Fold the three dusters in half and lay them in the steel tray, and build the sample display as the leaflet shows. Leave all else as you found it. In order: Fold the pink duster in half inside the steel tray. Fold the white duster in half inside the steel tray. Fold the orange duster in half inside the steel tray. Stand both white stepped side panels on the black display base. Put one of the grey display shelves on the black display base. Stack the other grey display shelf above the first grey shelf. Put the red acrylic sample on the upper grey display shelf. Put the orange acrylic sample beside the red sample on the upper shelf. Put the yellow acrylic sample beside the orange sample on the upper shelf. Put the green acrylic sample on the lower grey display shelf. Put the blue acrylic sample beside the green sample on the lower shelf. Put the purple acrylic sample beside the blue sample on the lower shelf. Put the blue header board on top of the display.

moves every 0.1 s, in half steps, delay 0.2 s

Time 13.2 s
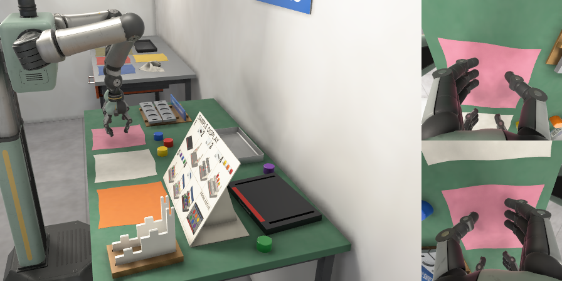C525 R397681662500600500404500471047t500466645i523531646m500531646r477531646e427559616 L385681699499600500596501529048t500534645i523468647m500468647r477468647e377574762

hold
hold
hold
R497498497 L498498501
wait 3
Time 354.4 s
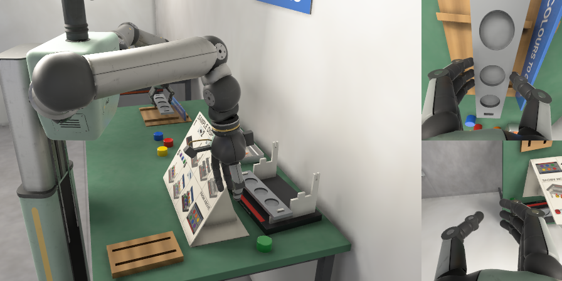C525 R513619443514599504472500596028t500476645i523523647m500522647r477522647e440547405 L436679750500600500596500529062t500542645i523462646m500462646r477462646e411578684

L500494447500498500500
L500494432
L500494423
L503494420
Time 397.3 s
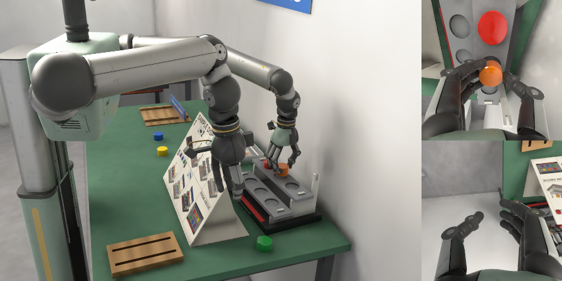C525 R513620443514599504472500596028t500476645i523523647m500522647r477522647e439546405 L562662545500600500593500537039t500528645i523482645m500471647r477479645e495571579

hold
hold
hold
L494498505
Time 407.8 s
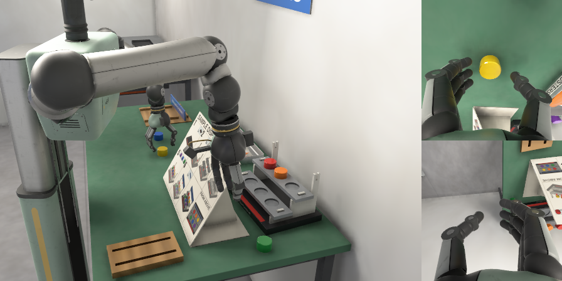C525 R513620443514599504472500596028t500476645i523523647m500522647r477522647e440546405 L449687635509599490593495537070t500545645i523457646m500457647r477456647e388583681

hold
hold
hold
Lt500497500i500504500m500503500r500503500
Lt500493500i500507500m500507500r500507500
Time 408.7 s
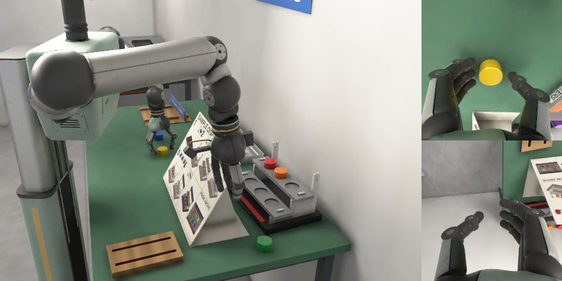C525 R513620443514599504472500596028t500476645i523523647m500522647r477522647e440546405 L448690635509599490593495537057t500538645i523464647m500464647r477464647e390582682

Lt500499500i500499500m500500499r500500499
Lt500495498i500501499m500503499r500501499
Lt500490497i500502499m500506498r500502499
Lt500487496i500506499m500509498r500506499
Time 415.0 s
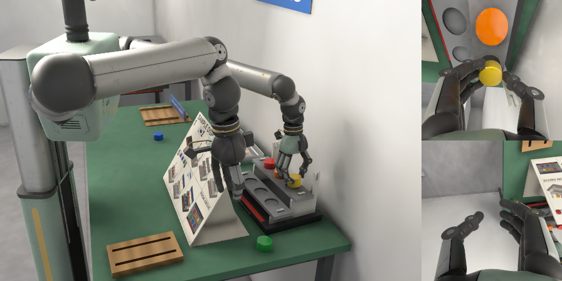C525 R513620443514599504472500596028t500476645i523523647m500522647r477522647e439546405 L568662529509599491593495537039t500527645i523480645m500471647r477478645e492578565

hold
hold
hold
L490498507
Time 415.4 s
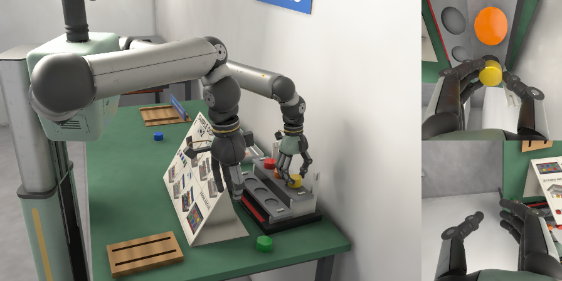C525 R513620443514599504472500596028t500476645i523523647m500522647r477522647e439546405 L569662529509599491593495537039t500527645i523480645m500471647r477478645e492579565

L488498508
L489498509
L488498508
hold
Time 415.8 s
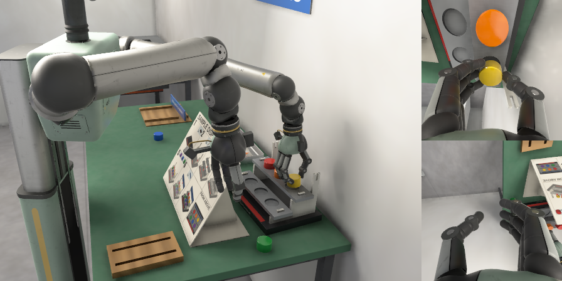C525 R513620443514599504472500596028t500476645i523523647m500522647r477522647e439546405 L568662529509599491593495537039t500527645i523480645m500471647r477478645e492578567

hold
hold
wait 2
L492498506
L490498507
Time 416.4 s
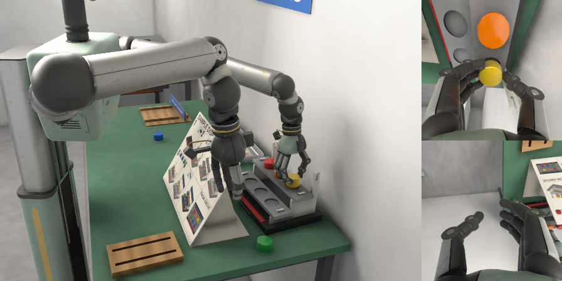C525 R513620443514599504472500596028t500476645i523523647m500522647r477522647e439546405 L567662530509599491593495537039t500527645i523480645m500471647r477478645e493577569

L490496507
L492498506
hold
hold
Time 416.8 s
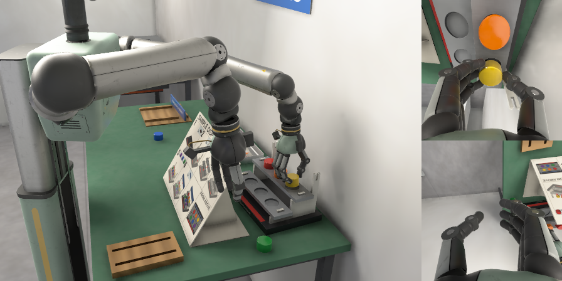C525 R513620443514599504472500596028t500476645i523523647m500522647r477522647e439546405 L567662530509599491593495537039t500527645i523480645m500471647r477478645e494576571

L495500502
L496502502
L496506502
L495506502
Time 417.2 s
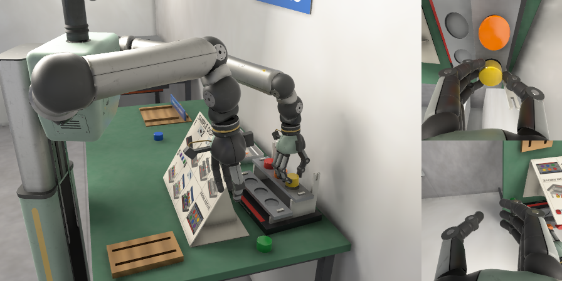C525 R513620443514599504472500596028t500476645i523523647m500522647r477522647e439546405 L567663530509599491593495537039t500527645i523480645m500471647r477478645e494576571

L495508502
L495508504
L494506505
L493504503
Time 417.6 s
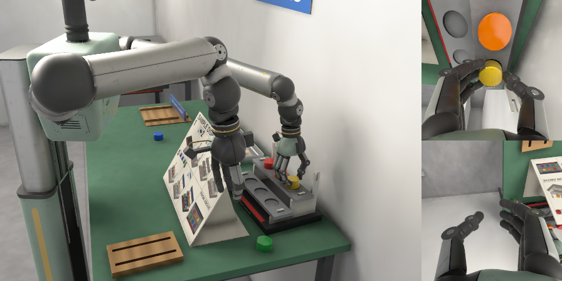C525 R513620443514599504472500596028t500476645i523523647m500522647r477522647e439546405 L567665530509599491593495537039t500527645i523480645m500471647r477478645e493578569

hold
L493500503
hold
hold
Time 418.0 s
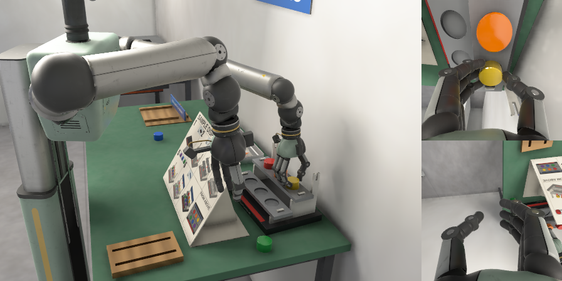C525 R513620443514599504472500596028t500476645i523523647m500522647r477522647e439546405 L567666530509599491593495537039t500527645i523480645m500471647r477478645e493579569

Lt500495499m500507499r500501500
Lt500501500m500501500r500501500
Li500499500m500499500r500499500
hold
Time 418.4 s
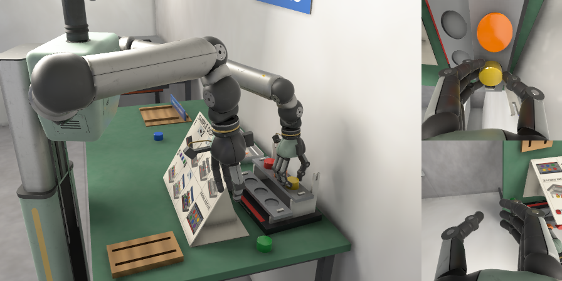C525 R513620443514599504472500596028t500476645i523523647m500522647r477522647e439546405 L567666530509599491593495537039t500528645i523480645m500471647r477478645e493579569

Lt500500499i500498500m500499500r500498500
Lt500501500i500498500m500499500r500498500
Lt500505500i500494500m500495500r500494500
Lt500510500i500488501m500491500r500489501
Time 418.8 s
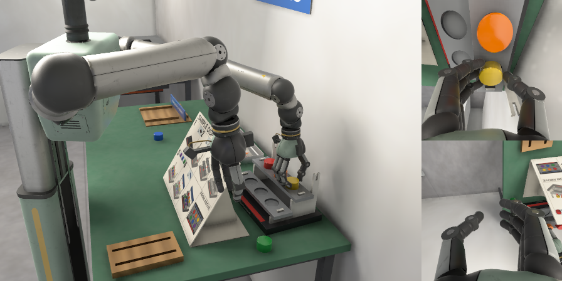C525 R513620443514599504472500596028t500476645i523523647m500522647r477522647e439546405 L567666530509599491593495537042t500529645i523479645m500469647r477477645e493579569

Lt500510500i500486501m500491500r500487501
Li500489501m500495500
Lt500504500i500493501m500499500
Lm500501500
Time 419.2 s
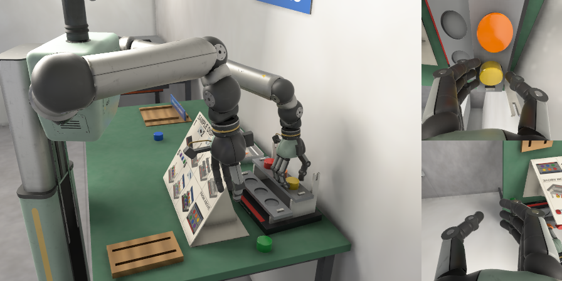C525 R513620443514599504472500596028t500476645i523523647m500522647r477522647e439546405 L567666530509599491593495537057t500536645i523469646m500462647r477467646e493579569

hold
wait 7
L494490505
L494480505
L495468504
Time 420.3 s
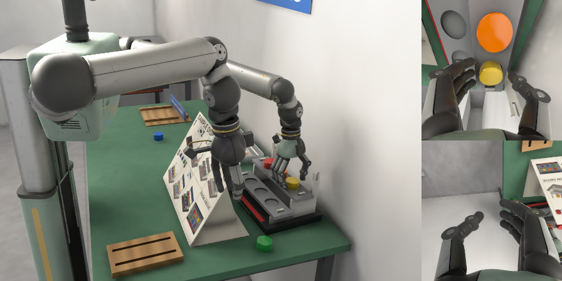C525 R513620443514599504472500596028t500476645i523523647m500522647r477522647e439546405 L567666530509599491593495537061t500540645i523462647m500461647r477462646e493579569

L494462505
L493464503
L493476503
L494486505
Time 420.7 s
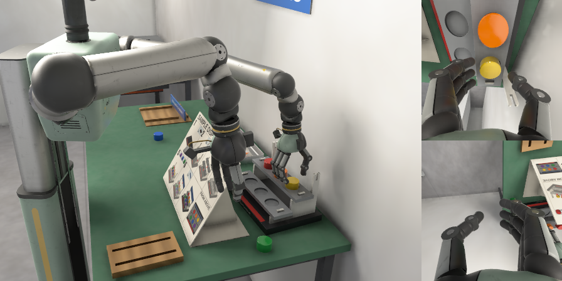C525 R513620443514599504472500596028t500476645i523523647m500522647r477522647e439546405 L567661530510599491593495537061t500540645i523462647m500461647r477462646e493575570

L494494505
hold
hold
L489496509t500502500i500498500m500499500r500498500
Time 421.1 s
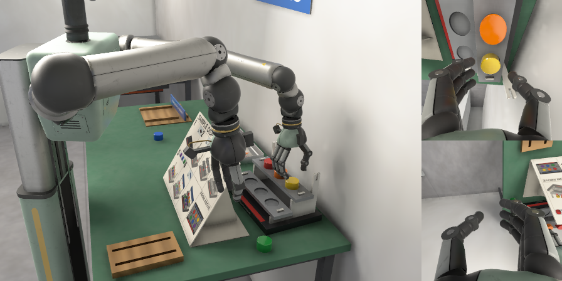C525 R513620443514599504472500596028t500476645i523523647m500522647r477522647e439546405 L567657530509599491593495537061t500540645i523462647m500461647r477462646e493573571

L481490515t500505500i500495500m500496500r500495500
L470482527501500502500
L462476537
L455474551503500503500r500498500e508464580
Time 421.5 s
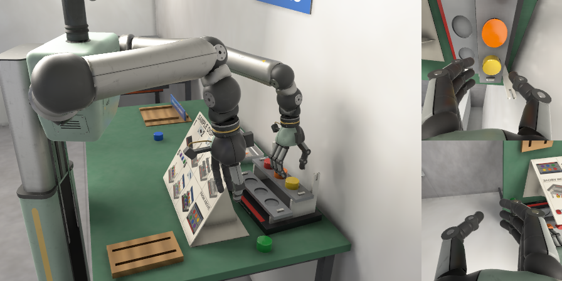C525 R513620442514599504472500596028t500476645i523523647m500522647r477522647e439546405 L565656531509599491593495537065t500542645i523460647m500459647r477460646e495572575

L450480565505500506500e502460572
L447488577509500509500e497460565
L450496582509500511500e494472560
L449498585509500509500e492480565
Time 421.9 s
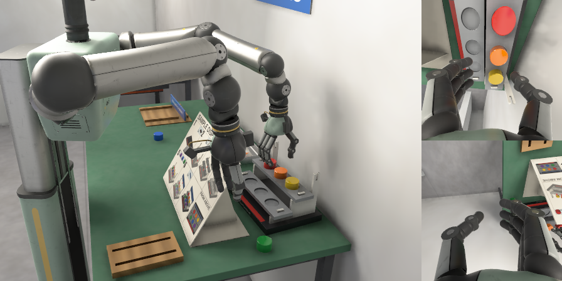C525 R513620443514599504472500596028t500476645i523523647m500522647r477522647e439546405 L557651541507600493593496537069t500544645i523458647m500457647r477457646e496563594

L450500587506500508500e486474570
L448500588e482474576
L446500589
L445500587501500502500
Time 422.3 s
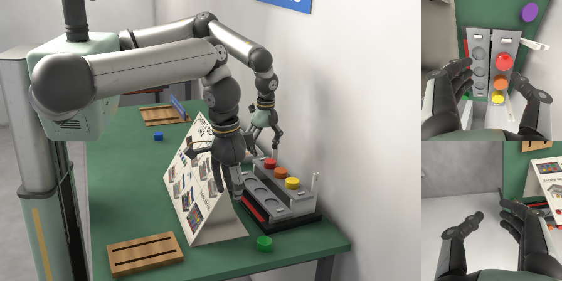C525 R513620443514599504472500596028t500476645i523523647m500522647r477522647e439546405 L545651561501600499593500537069t500545645i523458647m500457647r477457646e494557610

L445502587501498502500
L446506584500494500500
L445512582500490500500
L443518583501484502500
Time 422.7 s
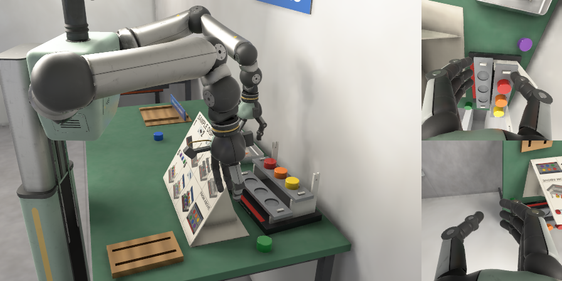C525 R513620443514599504472500596028t500476645i523523647m500522647r477522647e439546405 L533652580500600500593500538069t500545645i523458647m500457647r477457646e487554630

L444522579501480502500e458512567
L444526579500476500500e452512568
L442528579500474500500
L444528579501474502500
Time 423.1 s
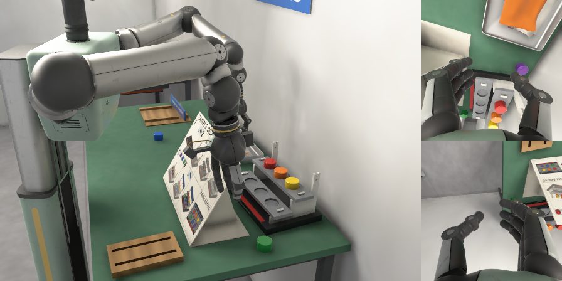C525 R513620443514599504472500596028t500476645i523523647m500522647r477522647e439546405 L521656597500600500587500549069t500545645i523458647m500457647r477457646e478557648

L442528579501474502500
L443528577500476500500
L441528578500476500500
L438526577500474500500
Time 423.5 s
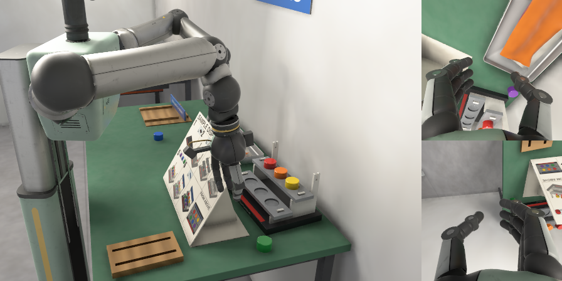C525 R513620443514599504472500596028t500476645i523523647m500522647r477522647e439546405 L509663614500600500576500565069t500545645i523458647m500457647r477457646e465562663

L437524575500474500500
L434522572500472500500
L430518567501474502500
L426516565501474502500
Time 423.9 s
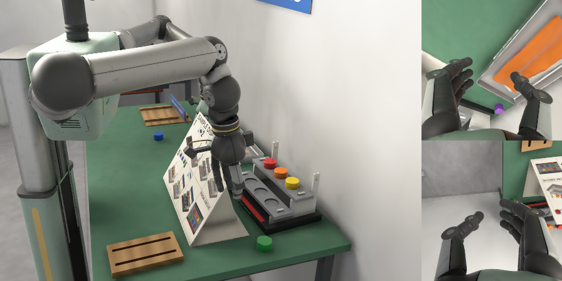C525 R513620443514599504472500596028t500476645i523523647m500522647r477522647e439546405 L496668630500600499562500579069t500545645i523458647m500457647r477457646e447569675

L423514562502472499500
L422514560502472499500
L422514560500474500500e395532511
Re504504500 L421514563501474502500e398514503
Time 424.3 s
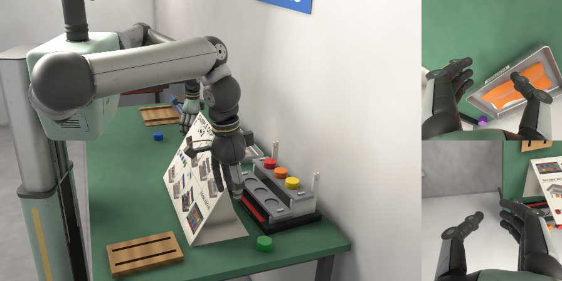C525 R513620443514599504472500596028t500476645i523523647m500522647r477522647e440546405 L482672643500600500546500589069t500545645i523458647m500457647r477457646e425578683

L423514562501474502500e403496498
L424512561500474500500e411480492
L427510557502476499500e418468489
L430512554502482499500e425474486
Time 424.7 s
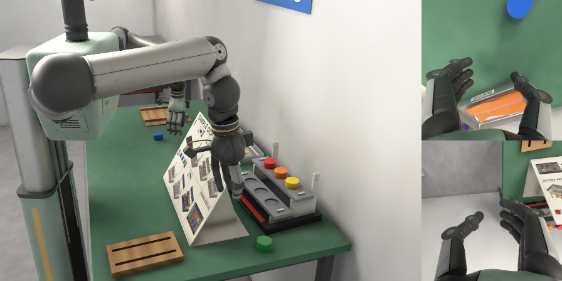C525 R513620443514599504472500596028t500476645i523523647m500522647r477522647e440547405 L465675656500600499528501596069t500545645i523458647m500457647r477457646e401582684

L434512548500486500500
L443510539500490500500
L449510532
L457508526
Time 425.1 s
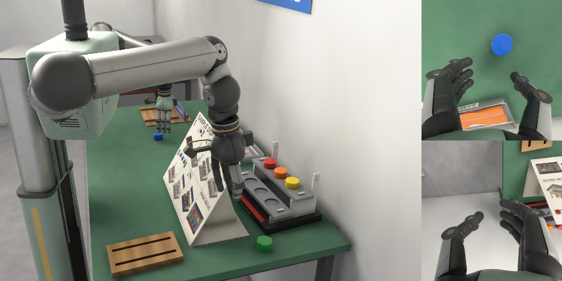C525 R513620443514599504472500596028t500476645i523523647m500522647r477522647e440546405 L449678669500600499512500599069t500545645i523458647m500457647r477457646e384577680

L465506520
L475504513
L482502508
L491500504
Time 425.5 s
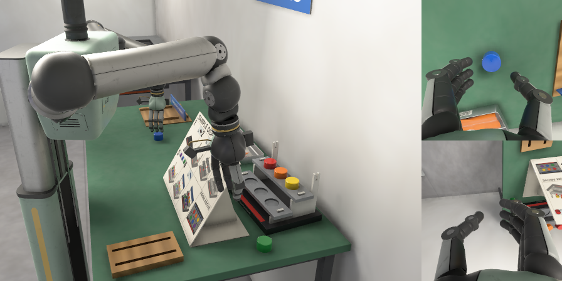C525 R513620443514599504472500596028t500476645i523523647m500522647r477522647e440546405 L440680674500600500511500599069t500545645i523458647m500457647r477457646e375575677

hold
hold
hold
hold
L499500498
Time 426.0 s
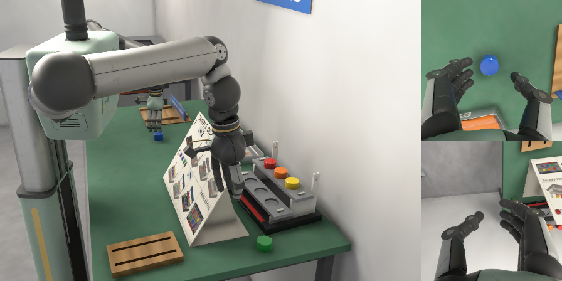C525 R513620443514599504472500596028t500476645i523523647m500522647r477522647e440546405 L439680675500600500512500599069t500545645i523458647m500457647r477457646e374574676

L502500495
L502498495
L501498497
hold
hold
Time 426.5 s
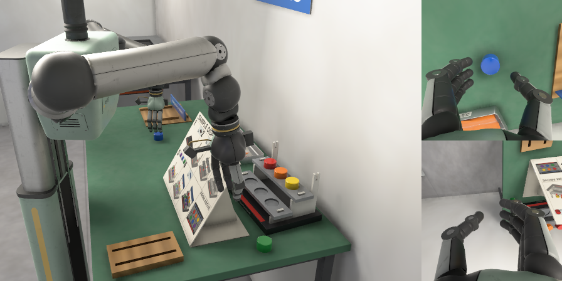C525 R513620443514599504472500596028t500476645i523523647m500522647r477522647e440546405 L439680675500600500512500599069t500545645i523458647m500457647r477457646e374574676

R502508505500498500500m500501500
R510518513499496503500t500496500i500504500m500504500r500504500
R520532524498492505500t500492500i500507500m500508500r500507500
R529546535498488505500t500490500i500510500m500510500r500510500
R540558543496484506500t500488500i500511500m500511500r500512500
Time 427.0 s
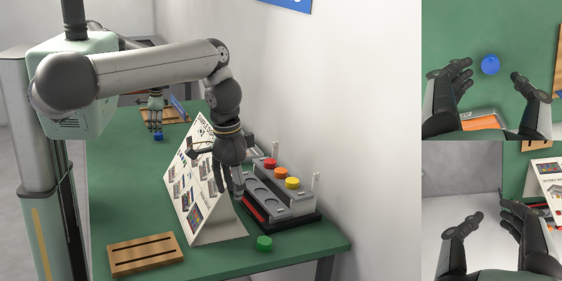C525 R514621444513599504471500596030t500475645i523523647m500523647r477523647e442546406 L439680674500600500512500599069t500545645i523458647m500457647r477457646e374575676

R542566549497482508500t500488500i500512500m500512500r500512500
R544572553497482508500t500488500i500512500m500512500r500512500
R543570551497484508500t500491500
R541570552496484506500e575520567
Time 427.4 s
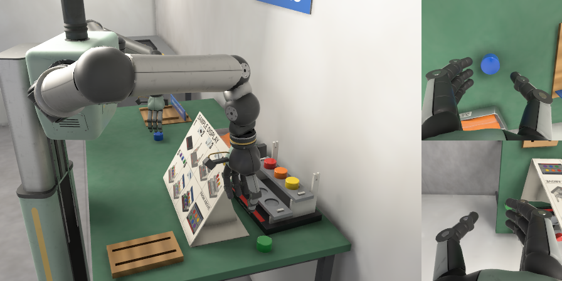C525 R521632452508600502461501592050t500465645i523533647m500534647r477534647e457547415 L440680675500600500512500599069t500545645i523458647m500457647r477457646e374574676

R539570551497484503500e565522565
R533568549499486503500
R529568548500486500500
R523570546500488500500e542556540
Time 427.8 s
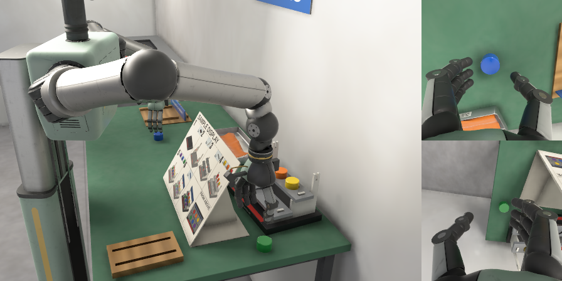C525 R531648464501600500450500587069t500456645i523543647m500543647r477543647e473551429 L440681675500600500512500599069t500545645i523458647m500457647r477457646e374575676

R520568544502490499500
R518568540501492497500
R516564539499492498500
R510554531500494500500
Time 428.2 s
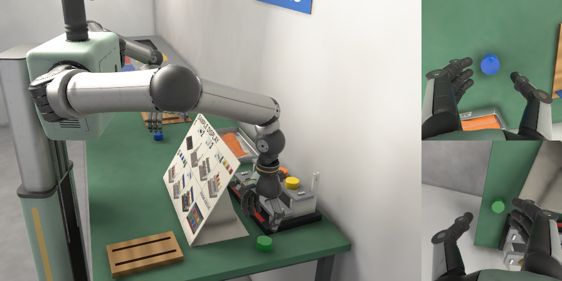C525 R538665476499600500442499581070t500455645i523543647m500544647r477543647e482561439 L440681675500600500512500599069t500545645i523458647m500457647r477457646e374575676

R506544522
R502530510501498497500
R498518505
hold
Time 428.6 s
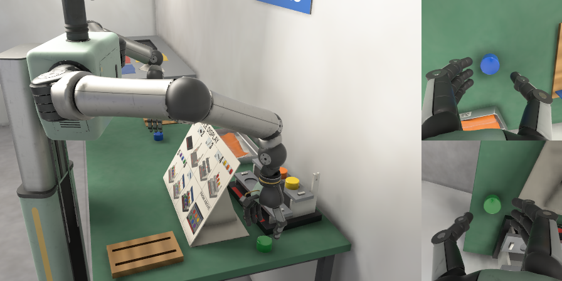C525 R541677483499600500438500579070t500455645i523543647m500544647r477543647e487569446 L440681675500600500512500599069t500545645i523458647m500457647r477457646e374575676

R497500499
hold
hold
R500506496t500501500i500498500m500498500r500498500
R502516495t500502500i500499500m500499500r500499500
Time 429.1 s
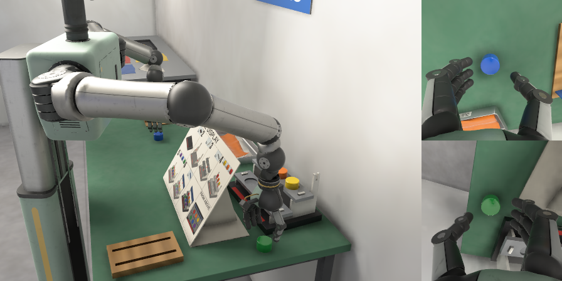C525 R541680484500600500438500578070t500455645i523543647m500544647r477543647e488571447 L439680675500600500512500599069t500545645i523458647m500457647r477457646e374575676

R502526495t500508499i500496500m500496500r500496500
R503532497t500501500i500499500m500499500r500499500
R501532497t500506500i500496500m500496500r500496500
R497528499t500498500i500500499m500499500r500500499
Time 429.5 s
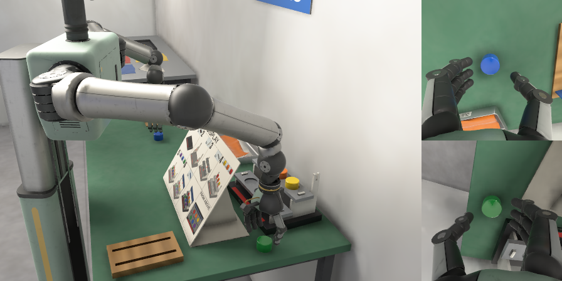C525 R541682484500600500438500578069t500456645i523542647m500543647r477543647e488573448 L440681675500600500512500599069t500545645i523458647m500457647r477457646e374575676

R497520499i500501500m500500499r500500499
R497516499i500501500m500501500r500501500
hold
hold
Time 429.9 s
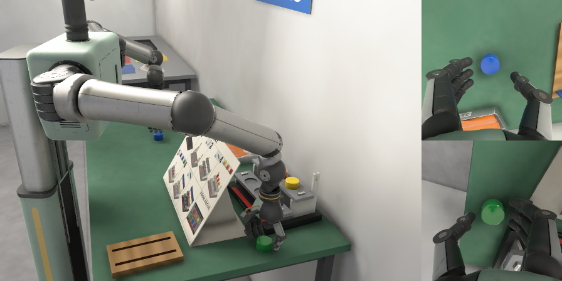C525 R542690483500600500438500578063t500459645i523540646m500540647r477540646e489578449 L440681675500600500512500599069t500545645i523458647m500457647r477457646e374575676

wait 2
Rt500504500i500496500m500496500r500496500
Rt500507500i500493500m500493500r500493500
Rt500510500i500490500m500490500r500490500
Rt500512500i500489500m500489500r500489500
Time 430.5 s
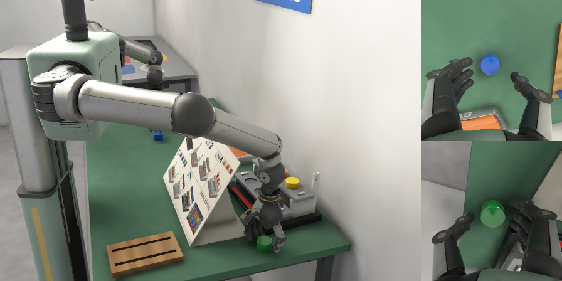C525 R542691483500600500438500578065t500458645i523540647m500541647r477540647e489578449 L440681675500600500512500599069t500545645i523458647m500457647r477457646e374575676

Rt500512500i500488500m500488500r500488500
Ri500493500m500493500r500493500
Rt500503499i500499499m500498499r500499499
Rt500507497i500499499m500496498r500499499
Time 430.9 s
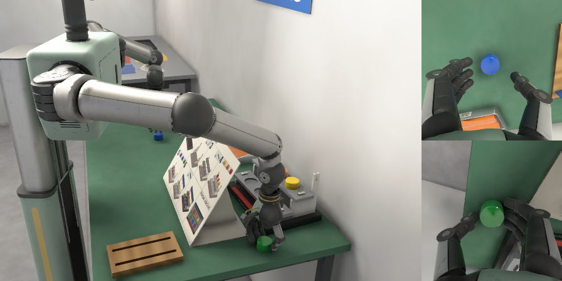C525 R542691483500600500438500578042t500469645i523529647m500529647r477529647e489578449 L440681675500600500512500599069t500545645i523458647m500457647r477457646e374575676

R497500499t500511497i500497499m500492498r500497499
hold
Rt500511497i500495499m500489498r500495499
Rm500487497
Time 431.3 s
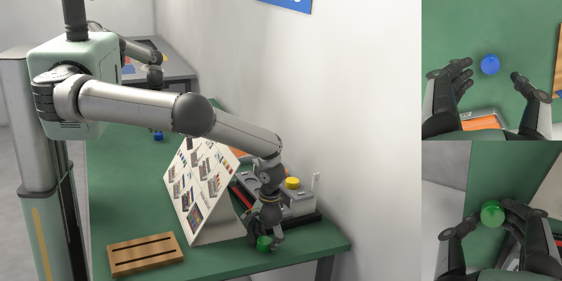C525 R542691483500600500438500578041t500472644i523526646m500530647r477526646e489578449 L440681675500600500512500599069t500545645i523458647m500457647r477457646e374575676

Rt500511497i500496499m500486497
Rr500498500
hold
hold
hold
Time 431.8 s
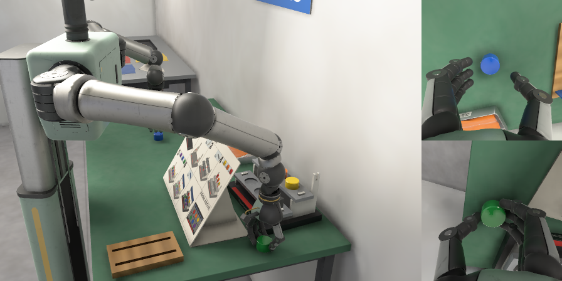C525 R542691483500600500438500578039t500473644i523522645m500531647r477520645e489578449 L440681675500600500512500599069t500545645i523458647m500457647r477457646e374575676

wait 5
R499492498
R499484498
R501474497
R501464497
R503454501
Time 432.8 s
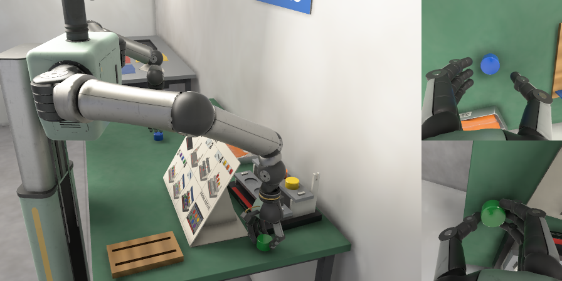C525 R542689483500600500438500578039t500473644i523522645m500531647r477520645e489577449 L440681675500600500512500599069t500545645i523458647m500457647r477457646e374575676

R510448507e502466510
R516446515
R522446523
R525454535
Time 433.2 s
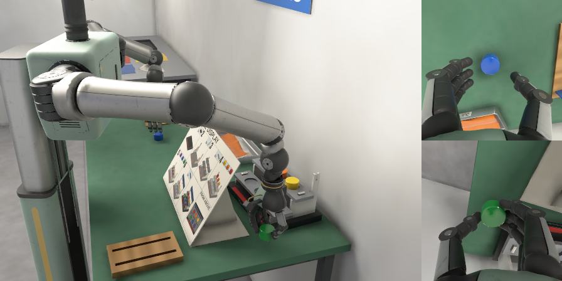C525 R543681484500600500438500578039t500473644i523522645m500531647r477520645e488572449 L439680675500600500512500599069t500545645i523458647m500457647r477457646e374575676

R523460546
R517468561
R510474570
R502482576
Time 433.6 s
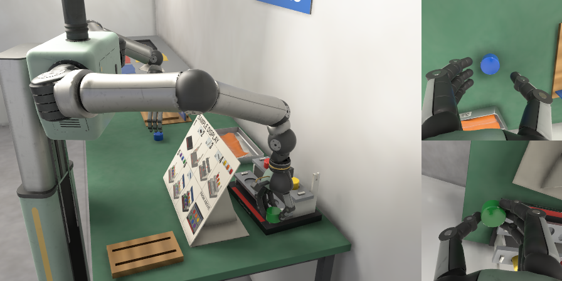C525 R549670493500600500438500578039t500473644i523522645m500531647r477520645e490567456 L440681675500600500512500599069t500545645i523458647m500457647r477457646e374575676

R495488581
R488494585
R483498589
R477500590e503502569
